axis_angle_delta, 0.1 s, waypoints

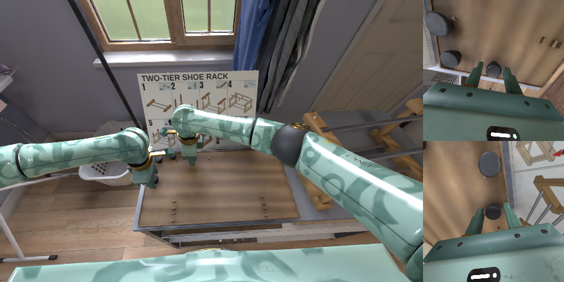R 464 53 31, 0 1 -100, 100 0 0, 43. L 381 188 32, 0 -1 -100, -100 -1 0, 45. Base. Camera 123 -4 595, 59 -3 -81, -5 -100 0

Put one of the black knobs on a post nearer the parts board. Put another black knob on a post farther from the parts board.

right position: 0.0 0.1 0.0; rotation: -0.91 -0.42 0.03 0.5; gripper: 0.3
left gripper: 0.5
base: 0.0 0.0 0.0
